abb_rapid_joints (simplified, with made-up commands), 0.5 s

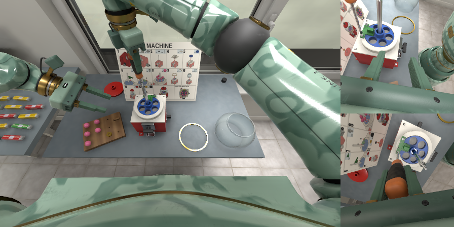R joints 100 -15 -70 56 129 -136 -4, 502 115 300, 1 0 -100, -83 -56 -1, 29. L joints 104 82 -106 120 153 -63 123, 389 226 236, -2 -80 -60, -100 2 0, 46. Torso joints 279. Base. Head 0 60. Camera 157 0 557, 50 0 -86, -1 -100 0
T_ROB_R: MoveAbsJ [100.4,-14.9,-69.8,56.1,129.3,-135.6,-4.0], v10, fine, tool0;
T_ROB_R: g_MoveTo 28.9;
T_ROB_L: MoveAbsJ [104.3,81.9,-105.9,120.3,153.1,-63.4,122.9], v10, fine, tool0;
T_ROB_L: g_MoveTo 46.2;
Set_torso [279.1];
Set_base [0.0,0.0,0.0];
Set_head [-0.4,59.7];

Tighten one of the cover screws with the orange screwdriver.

T_ROB_R: MoveAbsJ [99.1,-15.9,-67.2,55.3,127.9,-137.9,-67.7], v30, fine, tool0;
T_ROB_R: g_MoveTo 19.0;
T_ROB_L: MoveAbsJ [104.4,81.9,-105.9,120.3,153.2,-63.4,122.9], v10, fine, tool0;
Set_base [0.2,-0.2,0.0];
